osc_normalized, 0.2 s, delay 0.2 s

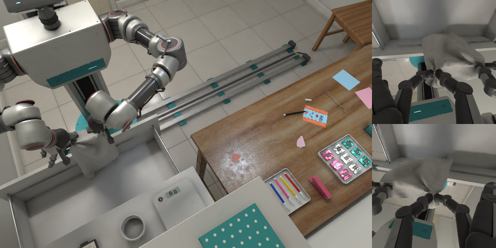R 478 -134 967, -27 19 -94, 13 -97 -23, 0, tips 0 -11 145, 23 100 132, 0 7 145, -23 99 132. L 480 -12 967, -27 -18 -95, -6 -98 21, 1, tips 0 11 145, 23 -100 131, 0 -8 145, -23 -100 131. Base. Camera 1049 33 1857, -42 25 -87, 50 87 1

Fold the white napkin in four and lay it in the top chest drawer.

[0.171, 0.015, -0.162, -0.005, -0.147, -0.011, 1.00, 0.000, 0.000, 0.000, 0.000, 0.000, 0.000, 0.000, 0.000, 0.000, 0.000, 0.000, 0.000, 0.177, 0.013, -0.152, -0.006, -0.162, 0.011, 1.00, 0.000, 0.000, 0.000, 0.000, 0.000, 0.000, 0.000, 0.000, 0.000, 0.000, 0.000, 0.000, 0.000, 0.000, 0.000]
